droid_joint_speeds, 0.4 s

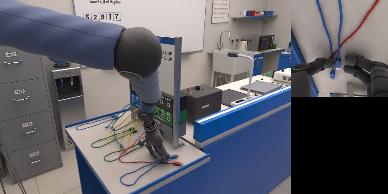R joints 75 47 -112 95 -50 -27 50, 765 -359 812, 26 -8 -96, 12 99 -5, 23, tips 0 -23 158, 15 22 160, -15 22 160. Torso joints 905. Base. Camera 182 -1051 1464, 55 76 -34, 80 -59 -2

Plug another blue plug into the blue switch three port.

[-0.02, -0.01, 0.00, -0.02, 0.01, 0.00, -0.01, 0.84, 0.000, 0.000, 0.000, 0.000, 0.000, 0.000, 0.000, 0.000, 0.000, 0.000, 0.000, 0.000, 0.000]
